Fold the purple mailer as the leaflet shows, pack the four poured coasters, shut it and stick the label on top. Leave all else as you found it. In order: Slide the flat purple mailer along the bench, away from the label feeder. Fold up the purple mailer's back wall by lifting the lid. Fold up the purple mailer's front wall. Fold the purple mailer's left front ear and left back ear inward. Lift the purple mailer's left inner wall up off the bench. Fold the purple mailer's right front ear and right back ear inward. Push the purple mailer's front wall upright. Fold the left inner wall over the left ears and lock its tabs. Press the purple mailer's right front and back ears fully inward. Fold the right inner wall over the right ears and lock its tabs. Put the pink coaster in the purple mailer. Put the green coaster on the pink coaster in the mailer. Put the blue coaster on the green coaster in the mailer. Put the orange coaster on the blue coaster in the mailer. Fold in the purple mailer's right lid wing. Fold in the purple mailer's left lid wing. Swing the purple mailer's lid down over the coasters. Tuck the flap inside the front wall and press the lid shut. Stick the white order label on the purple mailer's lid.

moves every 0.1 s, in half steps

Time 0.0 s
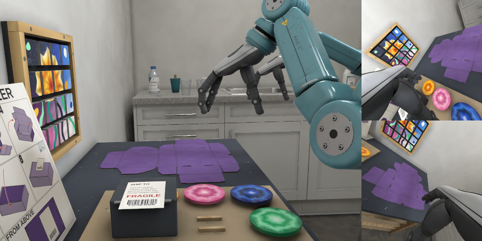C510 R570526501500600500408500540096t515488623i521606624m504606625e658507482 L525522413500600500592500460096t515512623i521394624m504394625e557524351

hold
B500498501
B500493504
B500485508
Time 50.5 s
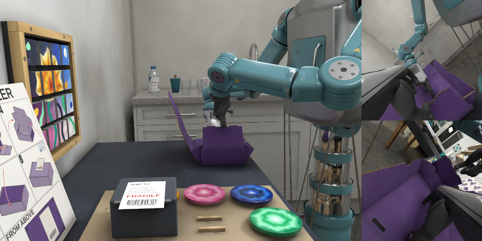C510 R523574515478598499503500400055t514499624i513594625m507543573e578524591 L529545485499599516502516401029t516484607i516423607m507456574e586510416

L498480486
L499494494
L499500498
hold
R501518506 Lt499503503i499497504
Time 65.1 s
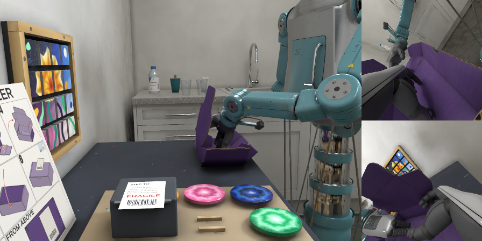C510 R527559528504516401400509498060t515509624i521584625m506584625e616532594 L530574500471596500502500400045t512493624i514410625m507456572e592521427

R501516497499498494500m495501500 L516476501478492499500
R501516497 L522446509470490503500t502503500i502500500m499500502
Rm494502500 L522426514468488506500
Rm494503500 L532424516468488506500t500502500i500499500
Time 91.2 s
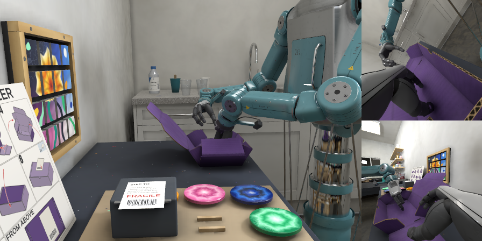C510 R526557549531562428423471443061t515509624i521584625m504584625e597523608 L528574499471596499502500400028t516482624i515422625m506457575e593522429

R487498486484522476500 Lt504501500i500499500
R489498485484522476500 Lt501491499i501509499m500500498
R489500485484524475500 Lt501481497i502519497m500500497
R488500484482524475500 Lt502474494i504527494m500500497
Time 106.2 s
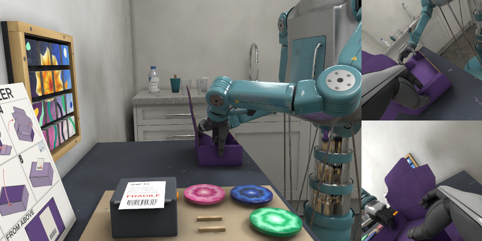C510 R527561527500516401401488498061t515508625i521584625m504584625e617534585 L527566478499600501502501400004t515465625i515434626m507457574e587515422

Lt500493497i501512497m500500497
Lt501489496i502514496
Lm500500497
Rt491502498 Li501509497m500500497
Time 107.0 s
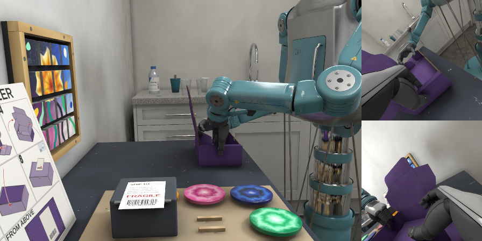C510 R527561527500516401401488498059t515510624i521584625m504584625e617534585 L527566478499600501502501400000t515462623i516442624m507456567e587516422

Rt490499499 Lt502483493i502514494m500500497
L499498503t504471486i505527487m500499498
L497498504497502499500t506464480i507533481m500499498
Rt490499499
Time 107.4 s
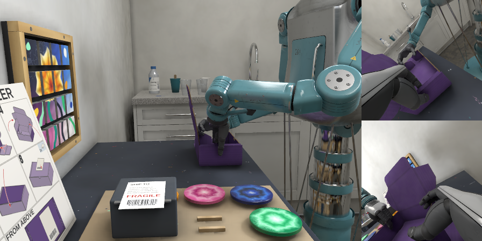C510 R527561527500516401401488498060t515510624i521584625m504585625e617534585 L527566478500600500501500400000t516460623i516443624m507455564e587515422

Lt506464479i507533481
Rt490498499 Lm500500499
hold
Rm495496500
Rm495496501
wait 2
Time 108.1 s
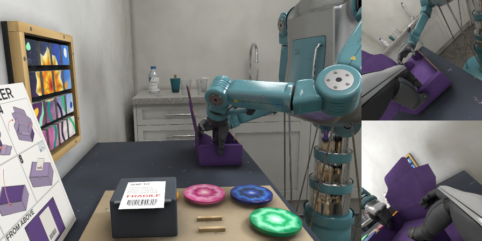C510 R527561527500516401401488498061t515509624i521584625m504585626e616534585 L527566478500600500501500400000t516460623i516443624m507455563e587515423

Rm495496500
Lt504471485i505527486
L498502501498500501500t502488496i502511496
Rm495496499 L498502501496500500500t500501500i500499500
L498502501493500499500t500501500
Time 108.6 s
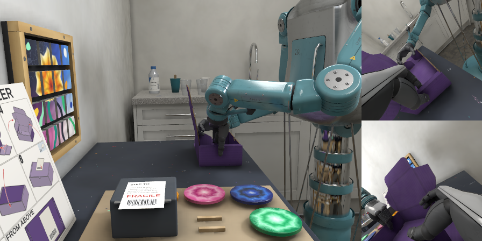C510 R527561527500516401401488498061t515509624i521584625m504585626e617534585 L527566478500600498501498400000t515462623i516441625m507455563e587515423

L498502501491500500500
L498506501
L497508499494500501500
L497510499
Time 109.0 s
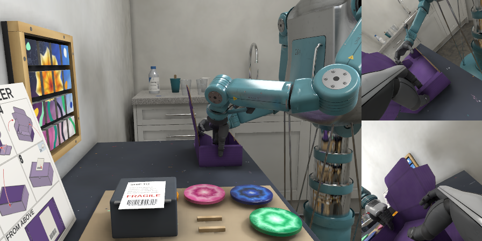C510 R527561527500516401401489498061t515509624i521584625m504585625e616534585 L527567478499600493501493400000t515463623i516440625m507455563e586515423

L497512499495500498500t500498499
L498516496495500498500t500501500i500501500m499501511
L497516495496500500500t500496499i500505498m499501509
L498516492t501491498i502510497m500500504
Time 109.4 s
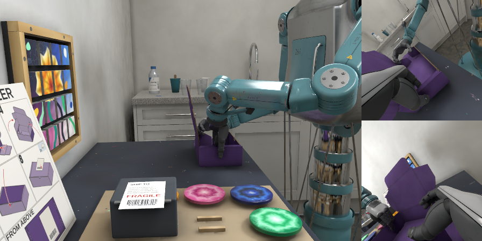C510 R527561527500516401401489498061t515509624i521584625m504585625e616534585 L527568478499600491501491400000t516461623i516440624m506457567e586515424

L498524490496500500500t501489497i502513496m500499499
Rt490499499 L499528487495498498500m500499498
L499532485494498496500t501492497i501510497m500499499
L499532483t500495498i500507498m500500499
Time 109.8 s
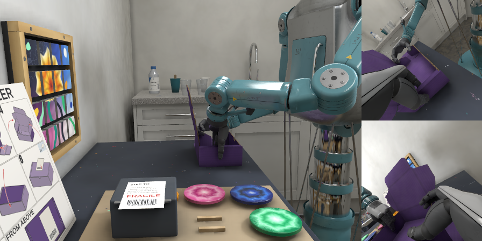C510 R527561527500516401401489498060t515509624i521584625m504585625e616534585 L527569478498599489501489401000t516461623i516442624m506454562e586515424

L499532483t500497499i500504499
Lt500498499i500503499
L500528480t500498500i500502500
Lm500501504
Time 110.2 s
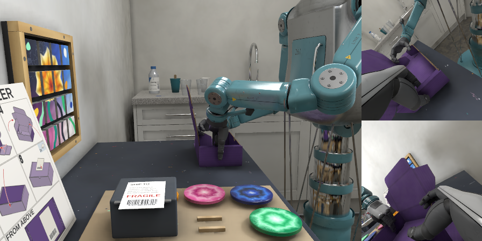C510 R527561527500516401401489498061t515509624i521584625m504585625e616534585 L527569478498599488501488401000t516463624i516441625m507454561e585515425

Rm495495499
Rt490498499 Li500502499m500502505
L500528480500498496500t500499500i500501500m500500502
Rm495496500 L500530482503498496500t500501500i500501500m500500501
L499532485507498497500t500501500i500499500
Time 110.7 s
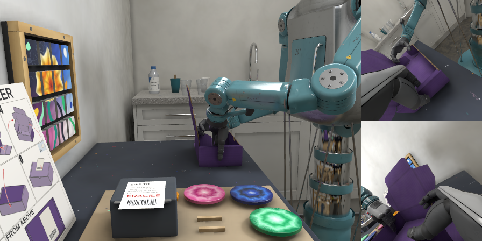C510 R527561527500516401401489498061t515509625i521584625m504584625e616534585 L527569478498599489501489401001t516464624i516441625m507454560e586515424

L499532485507498497500t500501500i500498500m500500501
L501530484505498496500t500501500i500497500
Rt490499499m495496500 L501530484505500496500t500502499i500496500m500500502
Lt500510499i500491500m500502508
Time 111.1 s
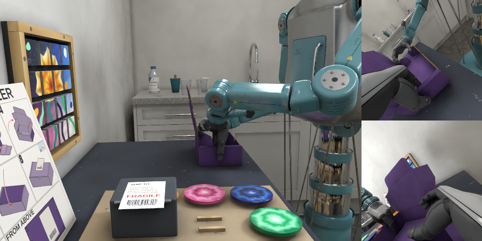C510 R527561527500516401401489498061t515509625i521584625m504585625e616534585 L527570479497600493501493400006t515467624i516438625m507454559e586516424

L500530482502498495500t500517499i500486500m499503513
L501526484502498495500t500515500i500490500m499501514
L502518486t500507500m499500519
L501512488t500501501m499499519e500496491
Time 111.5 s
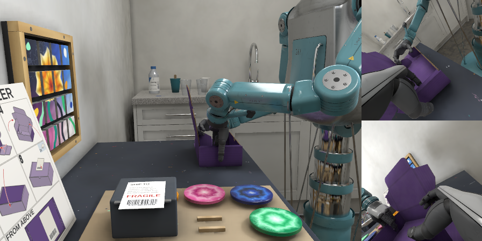C510 R527561527500516401401488498061t515509625i521584625m504585625e616534585 L527569478497600494501495400026t515483624i516426625m506457563e587515424

L500506491
L500504496m500498514
Rm495496500 L498498501m500496515
L500494504m500495514
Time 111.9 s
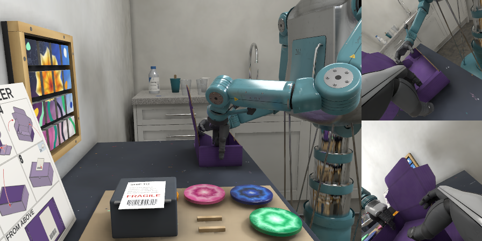C510 R527561527500516401401488498061t515509625i521584625m504585625e616534585 L527566477498600495501495400025t515482625i516426625m506458576e586514422

L500490504503500496500m499495511
L499492503i499499501m499495506
Lm500500499
Lm501503490
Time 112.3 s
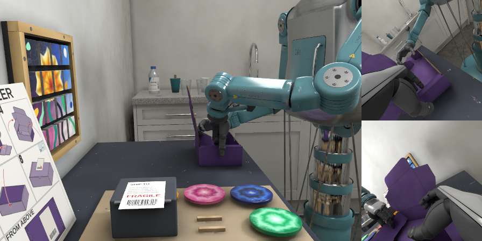C510 R527561527500516401401488498061t515509625i521584625m504584625e617534585 L528564478500600496501496400028t515482625i515424626m505453586e586514421

Rt490500498 Lm501504489
hold
Li500501499m500501498
Lm500500498
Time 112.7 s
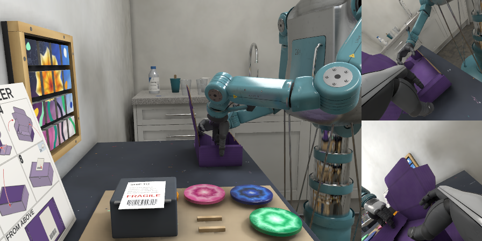C510 R527561527500516401401488498060t515510624i521584625m504584625e617534585 L528564478500600496501496400026t515482625i515424626m506456575e586514422

Rt490498499 L496502502i500501499m500500499
hold
Rm495497500 Li500501500
hold
hold
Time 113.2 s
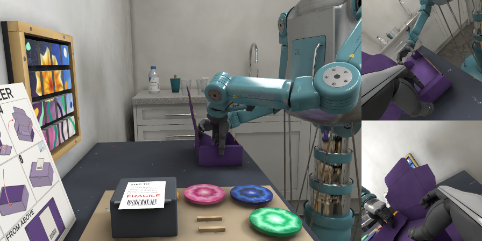C510 R527561527500516401401488498060t515509624i521584625m504584625e616534585 L528564478500600496501496400026t515482625i515425625m506456574e586514422

L496504497497500499500
L497504495494500501500
L497506493491500500500
L498506490489500501500
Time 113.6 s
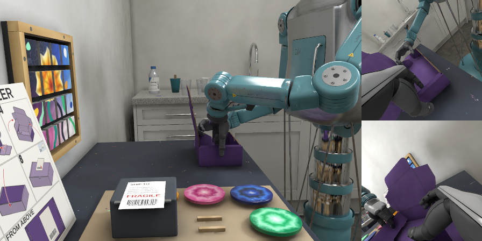C510 R527561527500516401401488498060t515509624i521584625m504584625e616534585 L527565477500600491501491400027t515482625i515424625m506456574e585513422

Rm495498500 L498504490491500500500
L497502488493500499500i500503501
L497500488
L498500486496498500500i501506500
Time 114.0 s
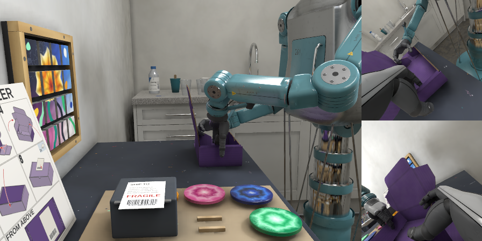C510 R527561527500516401401489498061t515509624i521584625m504585626e616534585 L528565475500599487501487401028t515482625i515420626m506456574e585513421

Li501507499
Li501509499
hold
Rm495497499 Li500510499
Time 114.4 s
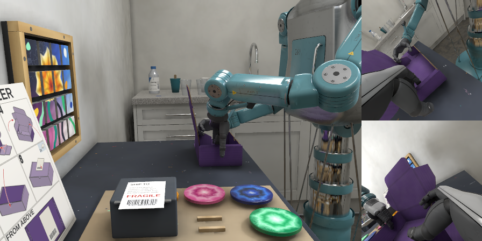C510 R527561527500516401401488498061t515509624i521584625m504585626e616534585 L527565474499599486502486401028t515482625i515422626m506456574e585513421

hold
Li501510498
hold
Rm496498500 Li501509498
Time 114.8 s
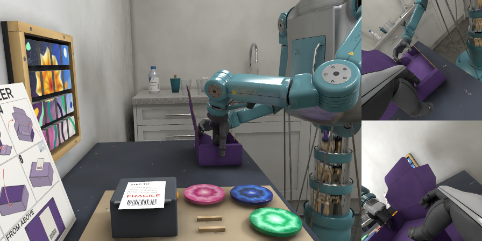C510 R527561527500516401401488498060t515509624i521584625m504584625e616534585 L527565474499599486502486401026t515482625i515424625m506456574e585513421

hold
Rt490499499
Rm495499500 L497502495
L497504493i501509499
L497508493497500499500
L497510493
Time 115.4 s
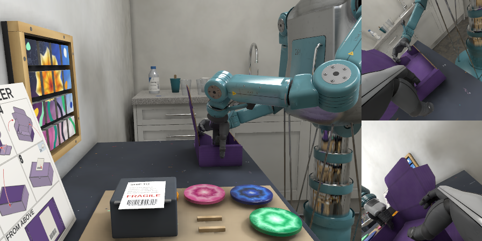C510 R527561527500516401401489498061t515509624i521584625m504585625e617534585 L527565474500599485501485401026t515482625i515424625m506456574e585513421

R504524500 L497510495497500499500m499500500
R504520500e499500507 L497514495
R504518500 L497518495497500499500
R504516500 L499522494i500509499
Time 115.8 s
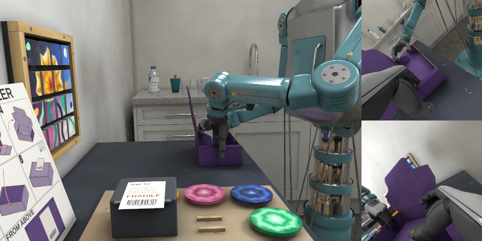C510 R528561527500516401401489498061t513509624i521584625m503585625e616534587 L527566474499599485501485401025t515482625i516426625m506457572e585513421

L499526494
Rt493498500m496497501 L498530492i500507499m500499503
Rt495498500m497497501 L499534489494500496500
L499538489i500504499m501499505
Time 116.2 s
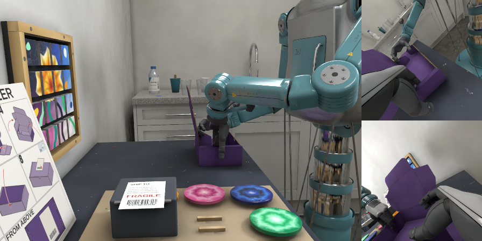C510 R528561527500516401401489498061t512509625i521584625m503586626e617534587 L527567475498599485501485401023t515482625i515429625m506457568e585513422

Rt496498499 L499542489494498496500m501498507
Rm498496499 L500544487i500502500
Rt497498499 L499544485493498494500i500501500m500497510
Rt497498499m498496499 Li500499501
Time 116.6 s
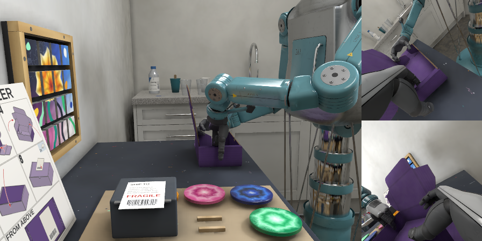C510 R528561527501516401401489498061t513509624i521584625m503585625e616534587 L527567475497599485501485401023t515482625i515430625m507457566e585513422

Rt497498499 Li500498501m499498514
Rt497498500m498497500 Li500498500m499498515
Li500497500m499497516
Rt497499500 L504544485i500497500m499495515
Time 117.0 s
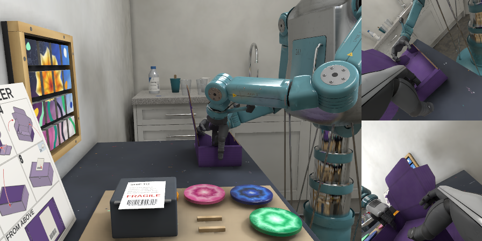C510 R528561527501516401401489498061t514508625i521584625m504584625e616534587 L526567475496599485501485401024t515482625i515427625m507459568e585513422

Rt498499499 L505542487m498495515
R500520500m498498500 L503536488m498495516
R500524500 L505530491m499494516
R500526500t497499500 L504524494497498493500m500495515
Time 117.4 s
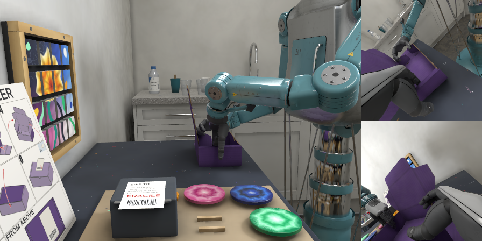C510 R528561527501516401401489498060t517509624i521584625m505584625e616534587 L527566474497599485502485401025t515482625i515425625m506458573e585513421

R502526499 L505520496m500494514
R502526499499500494500t494499500 L503514501
Rt493498499 L503508505m499494511
Rt492498499m495499500 L502506510497502495500m499495508
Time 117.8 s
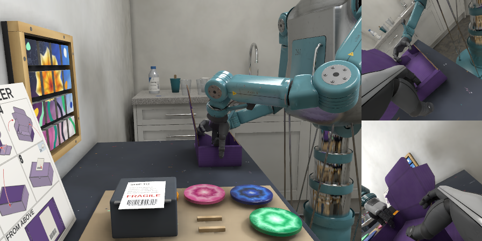C510 R528562527501516401401489498060t518509624i521584625m506584625e616534586 L527565474498599485502485401026t515482625i515424626m506456581e585513421

Rt491499499 L501502513500502496500m499496505
L501498515m500497503
Rt490499499m494499500 L499496516501500497500m500498501
Rt489499499 Lm500500498
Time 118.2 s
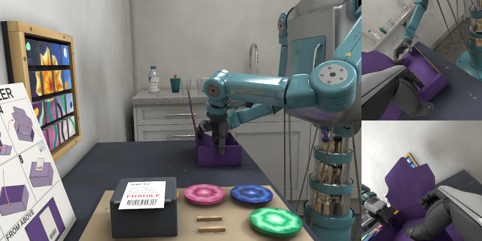C510 R528562527500516401401489498060t518509624i521584625m506584625e616534586 L527564477500599486501486401028t515482625i515425625m506453583e584513422

Rm494500500 Lm500503493
Rt489499499m493500500 Lm500505494
Lm501503495
Rt489499499 L500494500502500499500m500501498
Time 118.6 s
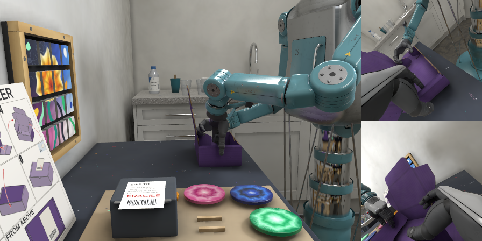C510 R528561527500516401401489498060t516509624i521584625m505584625e616534586 L527564477500599486501486401026t515482625i515425625m506457576e584513423

L504472500509500500500m500500498
Rt489499500m493500500 L508450503516502501500
L512442512518502505500
R504522503t489499499m493501500 L510450526516502510500
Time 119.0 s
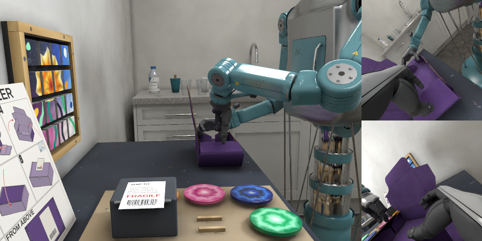C510 R528561527500516401401488498061t515508625i521584625m504584625e616534586 L530554479497600497501497400026t515482625i515425625m506457575e586512419

R504506503 L510472549510502517500
R502490504500498496500 L506490565505500524500
R502478510503494501500t494500499 L506500574500500529500
R501472517507490506500t499500499m498500499 L506510568499500527500
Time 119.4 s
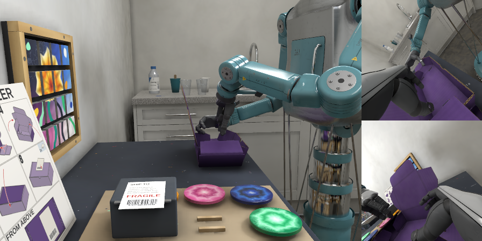C510 R528558528503519402401488495061t505508624i521584625m498585625e617533590 L530551493479598499500499400026t515482625i515425625m506457575e588516421

R503478525513484514500t507501501m502500500 L502538546500500520500
R504490531516480521500t509500501m505500500 L496564524501500511500
R503496534519478522500 L491580509
R505496533519476522500t504500500m504500500 L490580502
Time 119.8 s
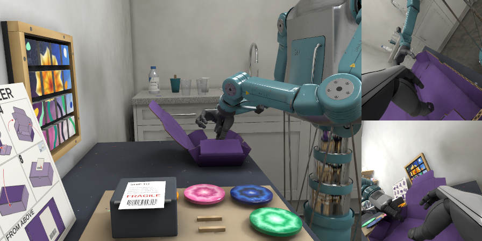C510 R529556535513532406405476478061t514508624i521584625m502585625e614531597 L529564498472596499501500400026t515482625i515425625m506457575e592520425

R505496533519476522500 L494572501
R505496533519478522500 L494560501
R506498532519478522500 L494548501
R506498531520478524500 L496534500
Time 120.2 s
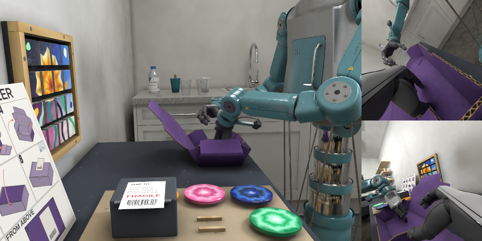C510 R531555542521548415415466459061t515509624i521584625m504585625e609528603 L528574498472596500501500400027t516483624i515426625m506457575e593522429

R505500529522478523500 L498528496
R501504526521478521500 Lt500497500i500499500
R501506522521478521500
R501508517521476521500
